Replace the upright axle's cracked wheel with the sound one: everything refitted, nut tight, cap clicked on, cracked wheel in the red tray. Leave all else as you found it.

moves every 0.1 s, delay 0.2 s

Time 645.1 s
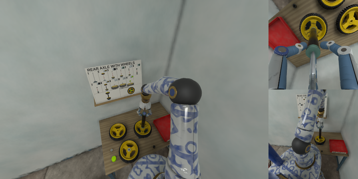C539 R517661371500600500421500562035t500476646i523513647m478513647e538550309

Rt500504500i495497499m505497499
Rt500508497i489494495m511494495
R500501500t500514493i482489490m519489489
hold
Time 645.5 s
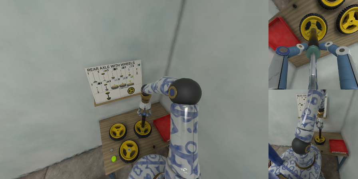C539 R517661371500600500421500562030t500477646i520512646m480511646e538550309

Ri483490491m517490491
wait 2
R500496500
R500491500
R500482500
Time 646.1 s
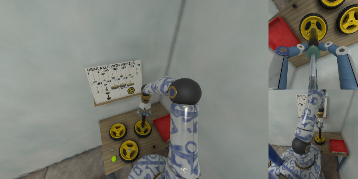C539 R517661371500600500422500562027t500478645i519511645m482511645e538550309

R500473500
R500463500
R500456500
R501452500
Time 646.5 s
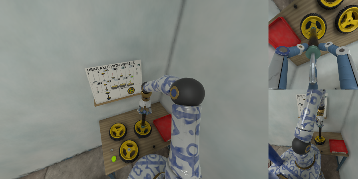C539 R517654371500600500422500562027t500478645i519511645m482511645e538548306

R501451500
R500451500
R500451500500500500500
R500451501
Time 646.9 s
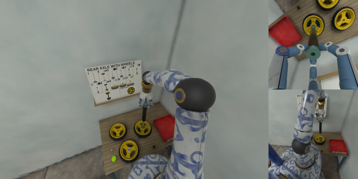C539 R517634371500600500421500562027t500478645i519511645m482511645e537543297

R500452501
R500452500
R500452500
R500454500
